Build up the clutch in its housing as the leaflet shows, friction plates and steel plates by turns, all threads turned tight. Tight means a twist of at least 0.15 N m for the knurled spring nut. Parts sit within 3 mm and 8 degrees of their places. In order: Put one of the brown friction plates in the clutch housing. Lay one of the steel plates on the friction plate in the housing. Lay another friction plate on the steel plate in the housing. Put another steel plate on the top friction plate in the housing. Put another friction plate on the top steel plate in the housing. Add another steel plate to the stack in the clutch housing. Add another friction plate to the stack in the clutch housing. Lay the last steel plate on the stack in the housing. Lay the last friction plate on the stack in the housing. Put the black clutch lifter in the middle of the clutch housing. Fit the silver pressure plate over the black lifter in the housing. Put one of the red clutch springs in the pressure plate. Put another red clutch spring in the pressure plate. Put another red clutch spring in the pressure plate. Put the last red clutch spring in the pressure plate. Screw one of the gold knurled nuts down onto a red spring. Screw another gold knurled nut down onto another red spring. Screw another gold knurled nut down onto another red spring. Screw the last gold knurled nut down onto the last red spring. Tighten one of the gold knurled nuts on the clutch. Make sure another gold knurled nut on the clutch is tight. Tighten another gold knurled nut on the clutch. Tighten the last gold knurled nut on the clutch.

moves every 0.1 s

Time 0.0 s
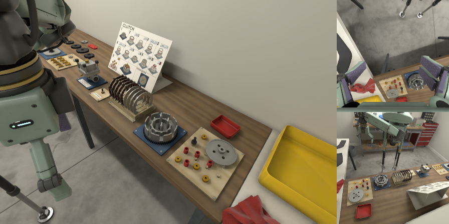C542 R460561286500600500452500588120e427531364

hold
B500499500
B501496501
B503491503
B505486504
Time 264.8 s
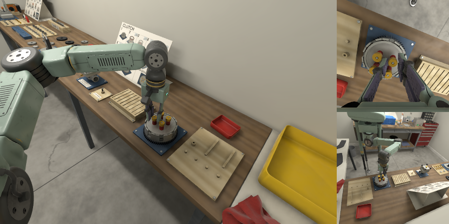C542 R496609367500600500404500528025e407560357

R500500501500438500500
R500500500500439500500
R500500500500438499500
R500500500500438499500
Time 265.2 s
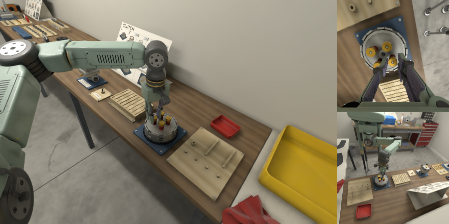C542 R495609367500600501419500442025e406555355

R500500500499439500500
R500500500499447500484
R500500500500488500500
R500499500501533500500
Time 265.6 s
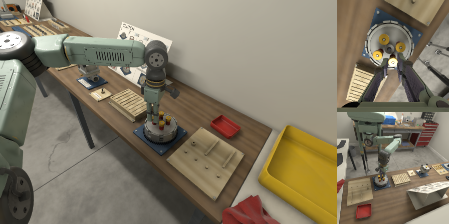C542 R495609367500600500458500409020e406552355

R500500500500556500500
R500500499500560500500
R500500499500562500500
R500500499500561500500
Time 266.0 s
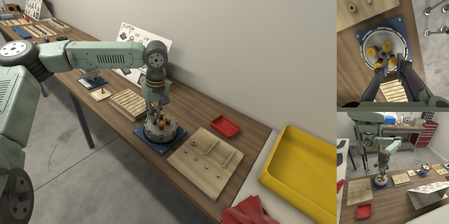C542 R496609367500600500407500463019e406556356

R499500499500562500500
R499500498500562500500
R499500498500561501500
R499500498500554501510
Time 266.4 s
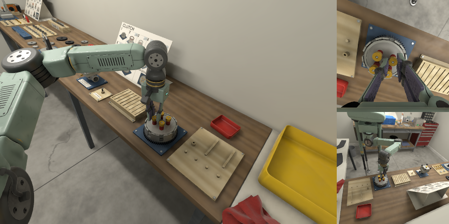C542 R496609367500600501413500549019e407562357

R498500499500512501505
R499500500500468500500
R500500500499444500500
R500500500499438500500
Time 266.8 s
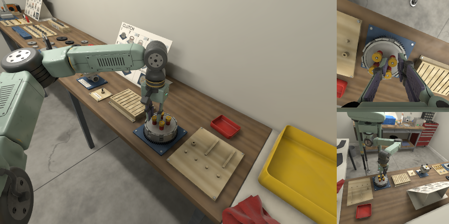C542 R495609367500600500404500527024e406561357

R500500501500439500500
R500500501500439500500
R500499500500439500500
R500500500500440499500
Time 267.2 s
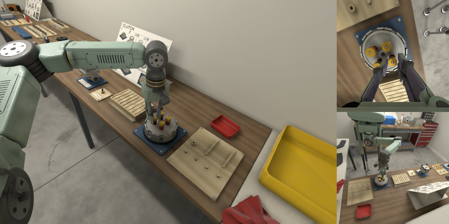C542 R495609367500600500418500443024e406555355

R500500500500438499500
R500500500500442500500
R499500500500463500500
R500499500500486500500
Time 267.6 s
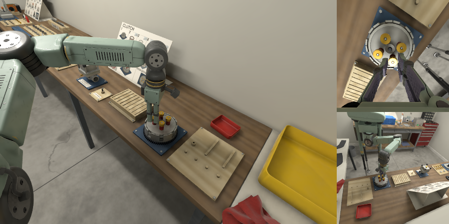C542 R495609367500600501482500402024e406549354

R500500500
hold
hold
hold
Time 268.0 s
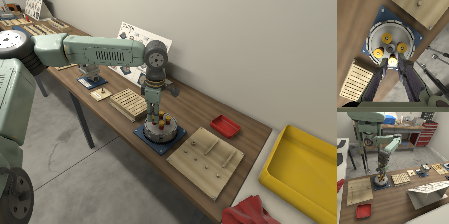C542 R495609367500600500482500402024e406549354

R500500500500525500485
R501499500500550500500
R501500500500561500500
R501500500500561500500
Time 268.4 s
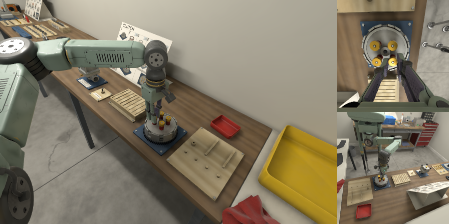C542 R496609367500600500424500435020e406554355

R500500500500561500500
R500500500500561500500
R500500499500561500500
R500500499500561500500
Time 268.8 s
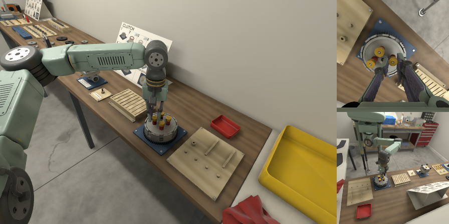C542 R496609367500600500402500519019e406560357

R500500499500562500500
R499500499500553500510
R499500499500513500505
R499500500500467500500
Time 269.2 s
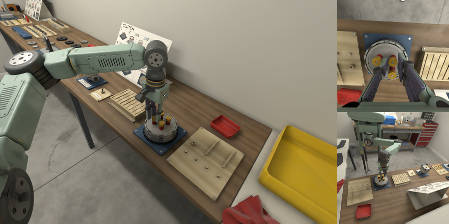C542 R495609367500600500413500549024e407562357

R500500501500443500500
R500500501500438500500
R500500500500439500500
R500500500500438500500
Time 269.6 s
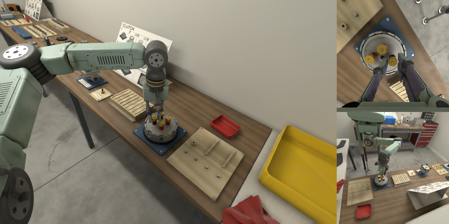C542 R496609367500600500408500462024e406557356

R500500500500439500500
R500500500500439499500
R500500500500439499500
R500500500500446500485
